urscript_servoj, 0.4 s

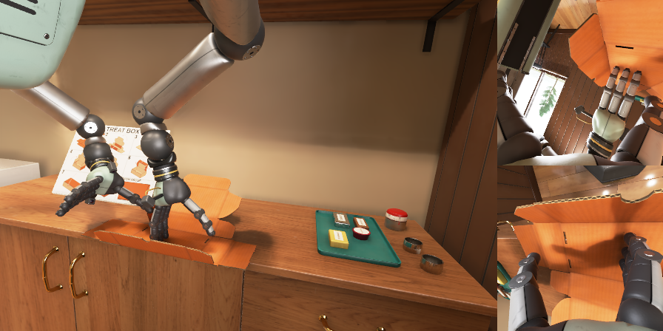R joints 86 1 -126 87 -72 -3 91, 451 -89 41, -2 -31 -95, 7 95 -31, 126, tips 0 -74 145, 23 73 147, 0 73 146, -23 73 146. L joints 77 30 -122 75 -40 58 -57, 413 80 92, -58 -65 -49, 81 -49 -31, 126, tips 0 103 125, 23 -103 128, 0 -103 128, -23 -103 128. Torso joints 833. Base. Camera -112 -347 354, 96 17 -21, 19 -98 6
servoj([1.4976, 0.0246, -2.1946, 1.5130, -1.2539, -0.0440, 1.5808]) # right
rq_move(0) # right
set_thumb([0.000, -0.074, 0.145]) # right
set_index([0.023, 0.073, 0.147]) # right
set_middle([0.000, 0.073, 0.146]) # right
set_ring([-0.023, 0.073, 0.146]) # right
servoj([1.3524, 0.5234, -2.1269, 1.3162, -0.6999, 1.0149, -1.0003]) # left
rq_move(0) # left
set_thumb([0.000, 0.103, 0.125]) # left
set_index([0.023, -0.103, 0.128]) # left
set_middle([0.000, -0.103, 0.128]) # left
set_ring([-0.023, -0.103, 0.128]) # left
set_torso([0.833])
set_base([0.000, 0.000, 0.0000])

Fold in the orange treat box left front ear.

servoj([1.4850, -0.0050, -2.2081, 1.4803, -1.2718, -0.0379, 1.5851]) # right
set_thumb([0.000, -0.075, 0.145]) # right
set_index([0.023, 0.074, 0.146]) # right
set_middle([0.000, 0.072, 0.147]) # right
set_ring([-0.023, 0.073, 0.147]) # right
servoj([1.4268, 0.7340, -2.1686, 1.5168, -0.7595, 0.9779, -1.0820]) # left
set_thumb([0.000, 0.102, 0.125]) # left
set_base([0.000, 0.000, 0.0004])
